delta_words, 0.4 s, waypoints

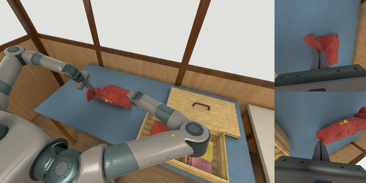R -30 741 599, -17 81 56, -69 -50 51, 3. L -351 715 704, 25 93 29, 33 -36 87, 3. Base. Camera 1658, 1 72 69, 100 -1 0

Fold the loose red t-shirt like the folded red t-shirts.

R left 20 down 47 near 49 tipnear 3 ccw 1 tipleft 2 open 1 L left 24 down 58 near 61 tipnear 2 tipleft 2 open 2 B500500500
